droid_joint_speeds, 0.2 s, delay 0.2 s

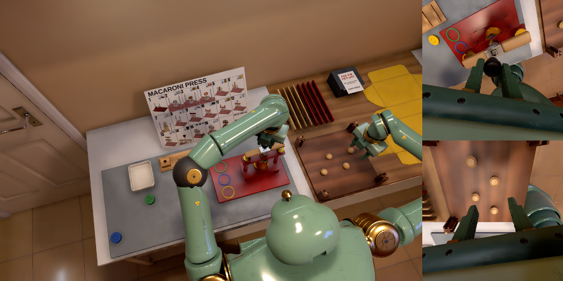R joints 131 86 -108 122 -124 121 -109, 385 -408 182, 0 0 -100, -97 -23 0, 50. L joints 136 1 -100 77 161 -110 71, 459 -50 311, -1 0 -100, -60 -80 0, 28. Torso joints 253. Base. Camera 75 193 1240, 43 -6 -90, -26 -96 -5

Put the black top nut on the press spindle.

[0.00, -0.01, 0.00, 0.00, 0.00, 0.00, 0.01, 0.54, -0.01, 0.01, 0.00, 0.01, -0.02, 0.01, -0.01, 0.86, 0.000, 0.000, 0.000, 0.00]
